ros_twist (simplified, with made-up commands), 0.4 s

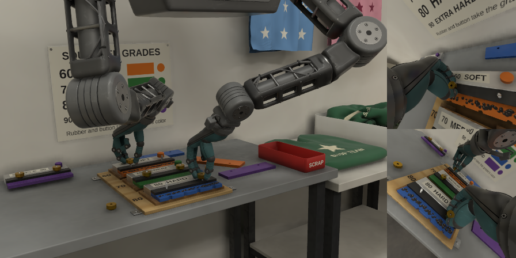R 51 -19 901, 0 0 -100, 99 13 0, 17, tips 14 31 124, 24 63 126, 7 62 125, -10 42 57. L 289 67 906, 0 0 -100, -83 -56 0, 18, tips 14 -30 124, 23 -63 125, 6 -63 125, -10 -42 56. Base. Camera -773 578 1236, 80 -56 -21, -58 -82 -3

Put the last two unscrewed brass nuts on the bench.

right_twist: {linear: {x: 0.002, y: 0.001, z: -0.003}, angular: {x: 0.00, y: 0.00, z: 0.87}}
right_gripper: {position: 0.002}
right_thumb: {thumb_x: 0.000, thumb_y: 0.000, thumb_z: 0.000}
right_index: {index_x: 0.000, index_y: 0.000, index_z: 0.000}
right_middle: {middle_x: 0.000, middle_y: 0.000, middle_z: 0.000}
right_ring: {ring_x: -0.003, ring_y: 0.004, ring_z: -0.003}
left_twist: {linear: {x: 0.000, y: -0.002, z: 0.040}, angular: {x: 0.00, y: 0.00, z: -0.84}}
left_gripper: {position: 0.003}
left_thumb: {thumb_x: 0.001, thumb_y: 0.010, thumb_z: 0.006}
left_index: {index_x: 0.000, index_y: -0.005, index_z: 0.003}
left_middle: {middle_x: 0.000, middle_y: -0.003, middle_z: 0.001}
left_ring: {ring_x: 0.000, ring_y: -0.002, ring_z: 0.000}
cmd_vel: {linear: {x: 0.000, y: 0.000}, angular: {z: 0.000}}
